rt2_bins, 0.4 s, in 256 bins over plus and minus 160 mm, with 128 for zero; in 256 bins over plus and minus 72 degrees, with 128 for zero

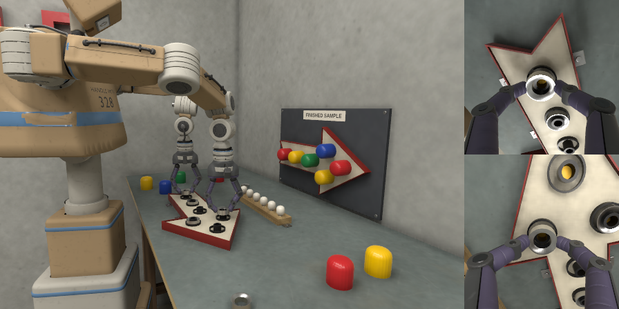R 428 -108 56, 0 0 -100, -100 -1 0, 29, tips 0 -22 145, 0 23 146. L 311 108 54, 0 0 -100, 100 -1 0, 29, tips 0 22 146, 0 -24 146. Base. Camera 347 -922 351, 13 98 -16, 99 -13 0

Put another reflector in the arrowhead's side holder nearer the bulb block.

0 128 128 119 128 128 128 226 128 128 128 128 128 128 128 128 121 128 128 128 227 128 128 128 128 128 128 128 128 128
